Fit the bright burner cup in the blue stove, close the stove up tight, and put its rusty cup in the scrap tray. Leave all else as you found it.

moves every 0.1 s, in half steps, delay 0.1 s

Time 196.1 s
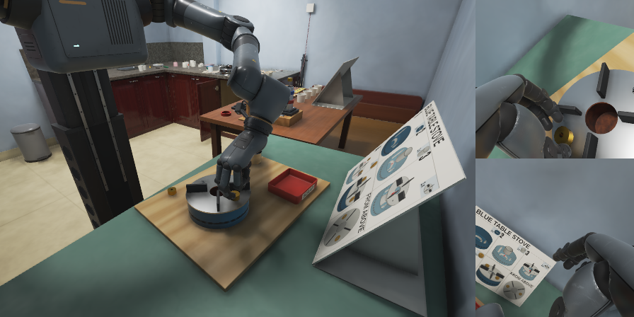C528 R517466376500600501583501444096t517487622i529606624m506607625r482607621e422442347 L498579365501600500572500570028t517476623i526431624m506431625r487460567e499502461

L499498496501538502500
hold
hold
hold
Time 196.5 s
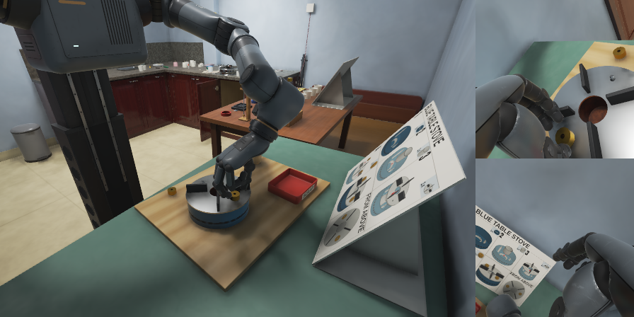C528 R517466375500600501583501444096t517487622i529606623m506607625r482607621e422442347 L497579364500600499589500546028t517476623i526431624m506431625r487460567e495503451

hold
L500512500
L497524499t500498500i500502500m500503499
L497522499t500496500i500504500m500506499
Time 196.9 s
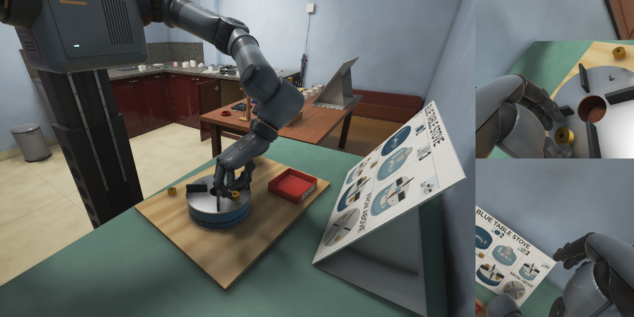C528 R517466376500600501583501444096t517487622i529606623m506607625r482607621e422442347 L498580364500600500589500546028t517476623i526431624m506431625r487460567e495504451

L500514500i500504500m500505500
Lt500496500i500504500m500504500
Lt500497500i500505500m500504500
Lt500497500i500499500m500499500
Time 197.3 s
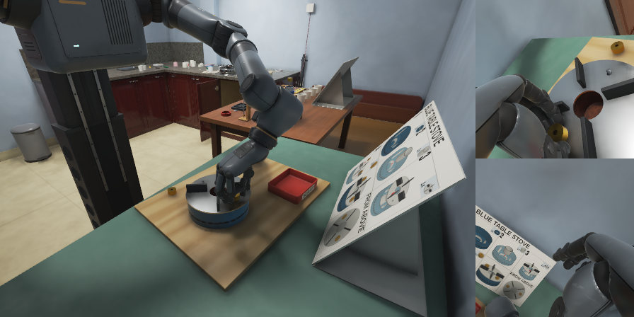C528 R517466376500600501583501444096t517487622i529606623m506607625r482607621e422442347 L497583364500600500589500546019t517471623i525435625m506437625r487460567e494505450

L500500500500496500500i500501499m500502499
L501500502500476500500t501491497i500505498m500505498r500500498
L501502502500454500500t502484495i499510497m500509496r500500497
L501502502499434498500t502482494
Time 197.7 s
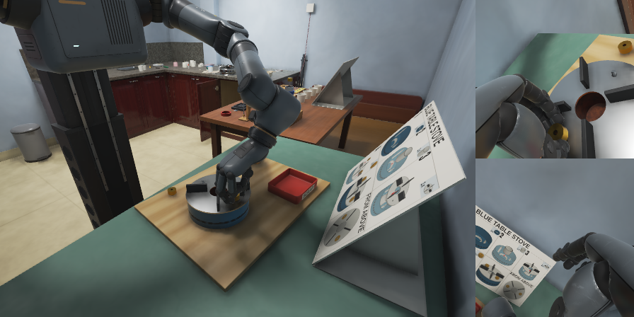C528 R517466375500600501583501444096t517487622i529606623m506607625r482607621e422442347 L497583364500600500580500561016t516469623i525436624m506438624r487460565e496506456

L501500502499422498500i499510498m500509497r500500497
L501500502499418498500i499510497m500508497r500500497
L501502502500420500500e509502554
L498502501498424501500r500500497e495530551
